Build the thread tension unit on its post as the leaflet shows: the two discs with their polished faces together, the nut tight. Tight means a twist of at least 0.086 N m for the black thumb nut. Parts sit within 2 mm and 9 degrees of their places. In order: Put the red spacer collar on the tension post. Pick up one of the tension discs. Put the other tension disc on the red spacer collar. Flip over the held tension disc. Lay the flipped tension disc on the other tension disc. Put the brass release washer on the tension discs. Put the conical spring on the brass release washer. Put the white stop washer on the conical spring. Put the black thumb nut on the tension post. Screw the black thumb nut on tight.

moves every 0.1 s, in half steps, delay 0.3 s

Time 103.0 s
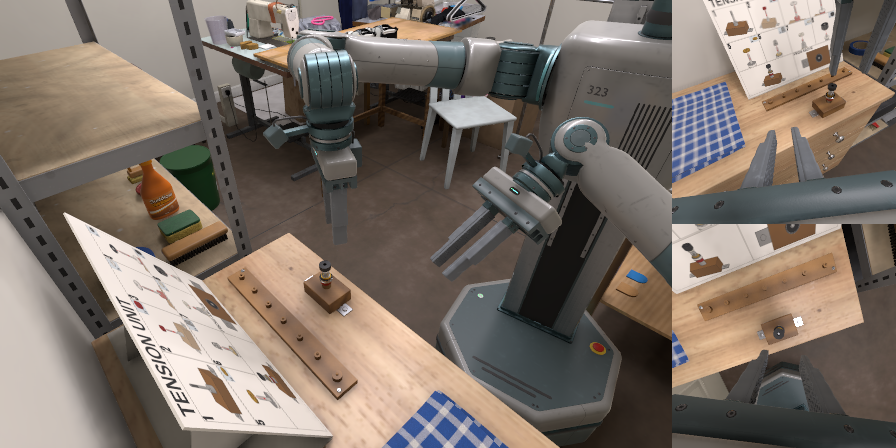C540 R498616388500600500476500597050e490565472 L539621364429564472463500593024e636609322

hold
hold
hold
hold
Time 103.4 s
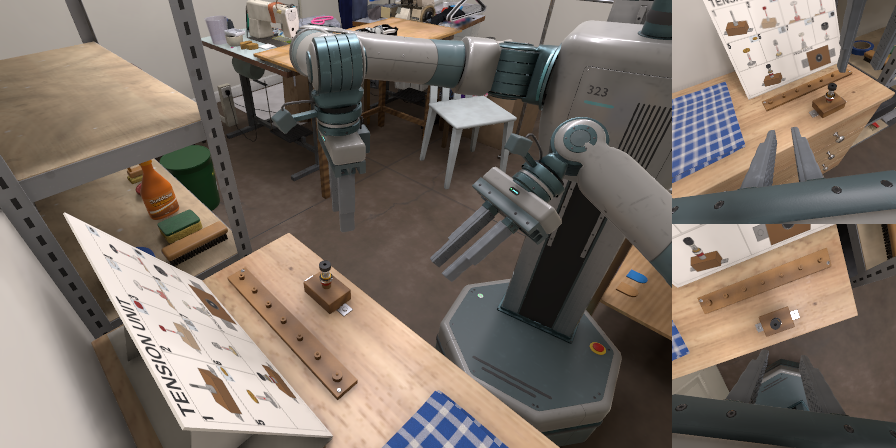C540 R500614390500600500476500597050e490564473 L539621364429564472463500593024e636609322

hold
hold
hold
hold
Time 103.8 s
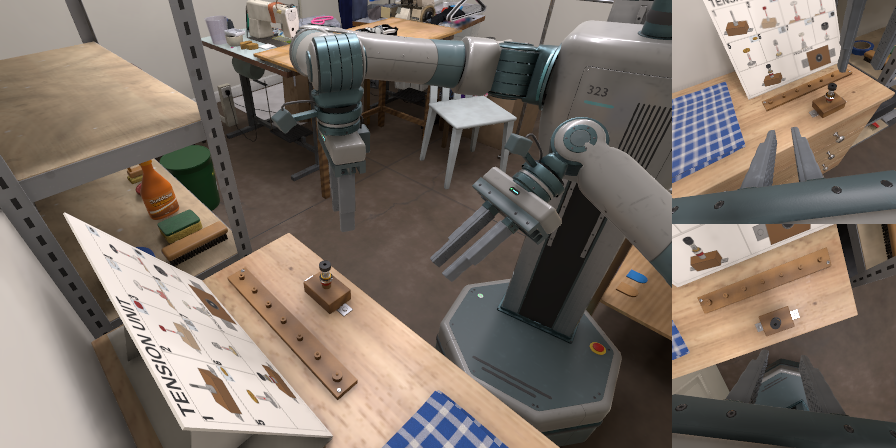C540 R500614390501600500476500597050e490564473 L539621364429564472463500593024e636609322

hold
hold
hold
hold
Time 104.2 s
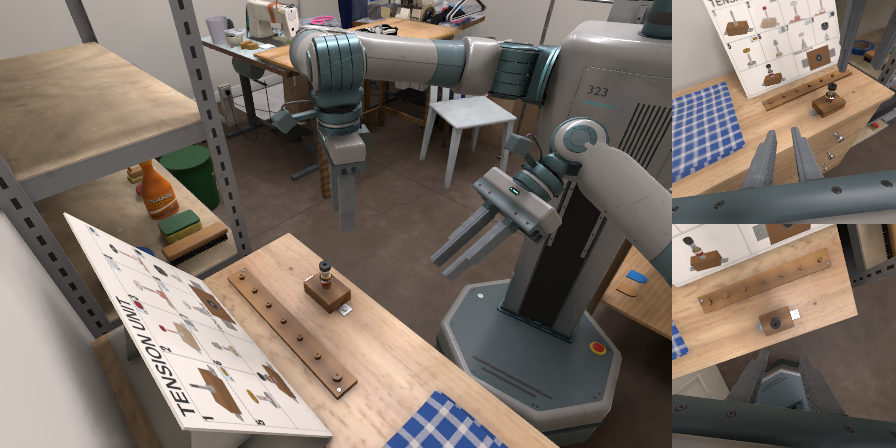C540 R500614390501600500476500597050e490564473 L539621364429564472463500593024e636609322

done
